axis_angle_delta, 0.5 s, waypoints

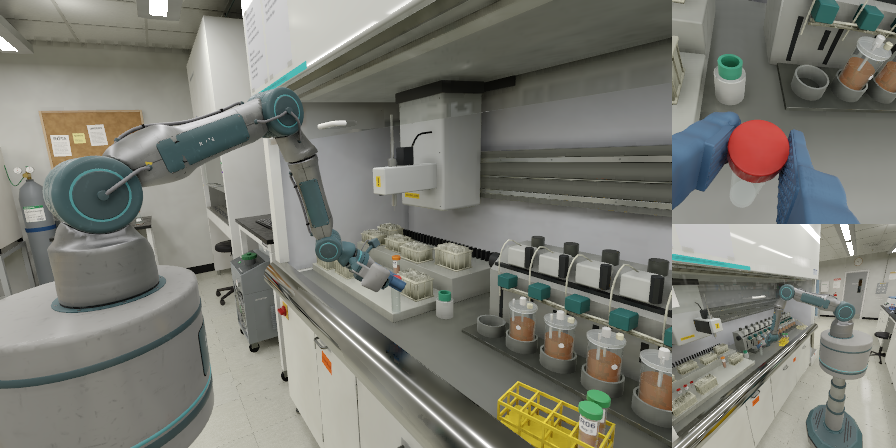R 726 99 173, 77 -26 -58, -32 -95 -1, 34. Camera 133 -716 571, 43 88 -20, 89 -45 -7

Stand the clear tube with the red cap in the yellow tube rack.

position: 0.6 -20.0 0.4; rotation: -0.02 0.01 -1.00 12.6; gripper: 3.1
